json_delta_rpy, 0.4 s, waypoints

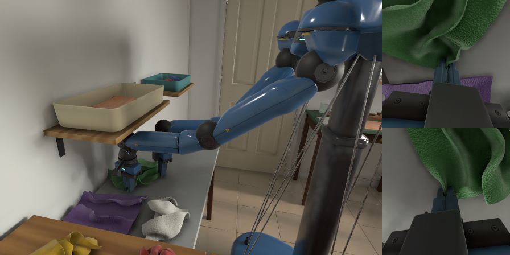R 599 42 15, 5 0 -100, 77 -64 4, 5. L 689 190 16, 5 -4 -100, -98 17 -5, 6. Base. Camera 280 887 577, 20 -92 -35, -97 -22 2

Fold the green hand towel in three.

{"right": {"position": {"x": 0.0, "y": 0.0, "z": -2.0}, "rotation": {"roll": -0.3, "pitch": 0.0, "yaw": 0.0}, "grip": 0.00}, "left": {"position": {"x": 0.0, "y": 0.0, "z": -4.0}, "rotation": {"roll": 0.0, "pitch": 0.0, "yaw": -0.1}, "grip": 0.00}, "base": {"forward": 0.1, "left": 0.6, "turn_left": 0.0}}
